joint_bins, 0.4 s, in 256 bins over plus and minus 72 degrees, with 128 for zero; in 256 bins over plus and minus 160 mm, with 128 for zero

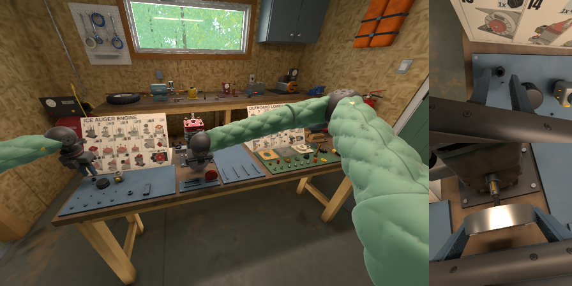R joints 105 40 -112 123 -124 71 -87, 740 -97 66, 58 0 -82, -1 -100 0, 102. L joints 88 62 -90 102 -95 82 -152, 800 414 48, 13 -3 -99, -20 -98 0, 31. Torso joints 522. Base. Camera 150 -21 516, 83 -23 -50, -26 -97 0

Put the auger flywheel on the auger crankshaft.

127 127 128 123 129 126 125 208 128 128 128 128 128 128 128 71 128 128 128 128
